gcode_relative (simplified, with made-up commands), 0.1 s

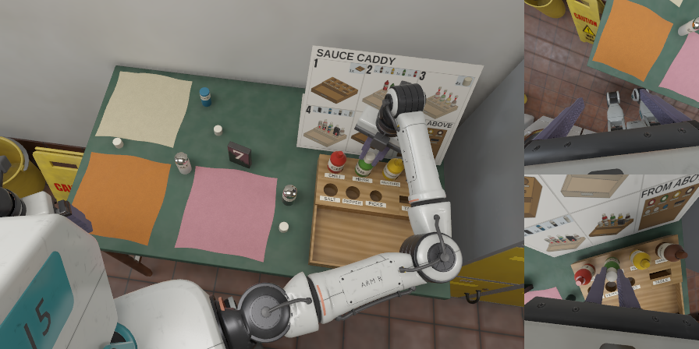R 311 -638 947, 1 -1 -100, -81 -59 0, 24. L 355 115 1031, 0 0 -100, 0 -100 0, 128. Base. Camera 13 -212 1838, 36 -15 -92, -36 -93 1

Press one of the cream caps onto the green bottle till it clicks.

T1 G91 G1 X0.0 Y-0.1 Z2.5 A0.0 B0.0 C0.0 S17.6
